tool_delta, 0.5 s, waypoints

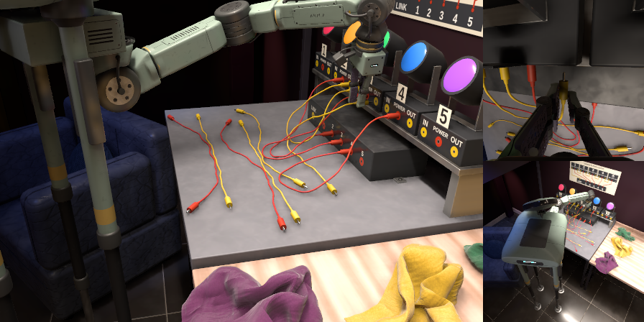R 306 360 1105, 2 96 27, 20 26 -94, 12. Base. Camera 516, 0 44 90, 100 0 0

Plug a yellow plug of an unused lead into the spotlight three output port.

R507498500500500500488
